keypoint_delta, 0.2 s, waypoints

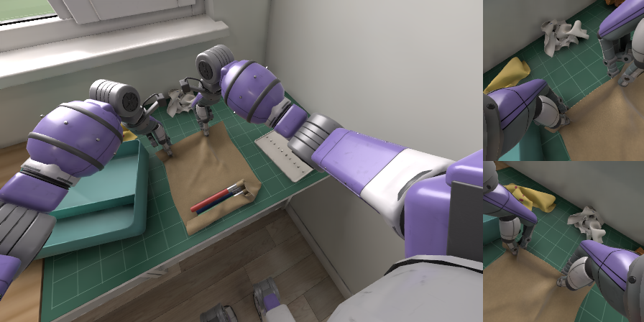R -118 444 411, 5 91 -42, -54 38 75, 0, tips 15 40 125, 17 53 126, 6 45 63, -10 43 56. L -230 471 351, 31 88 -36, 34 -46 -82, 0, tips 15 -42 125, 25 -47 124, 7 -49 126, -10 -42 56. Base. Head -23 56. Camera 498, 0 83 55, 100 0 0

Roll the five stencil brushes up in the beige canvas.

R497511504510497498510498498t505535481i507466480m500500500r500500500 L499498497499501499496504507t505465481i493515492m497518488r500499499 B500500500
